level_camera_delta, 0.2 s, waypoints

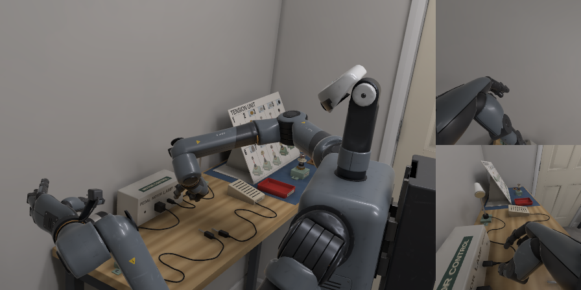R -39 781 1614, -44 79 43, 80 12 59, 18, tips 17 22 123, 26 70 125, 6 44 69, -13 41 61. L -252 508 1008, 16 14 98, 98 7 -17, 96, tips 17 13 122, 29 -106 123, 6 -107 125, -18 -107 121. Base. Camera 866, 3 35 94, 100 -9 0

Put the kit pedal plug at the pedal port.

R540500470499503500502t500498500i500501500m500500505r500499505 L500500500 B500500500
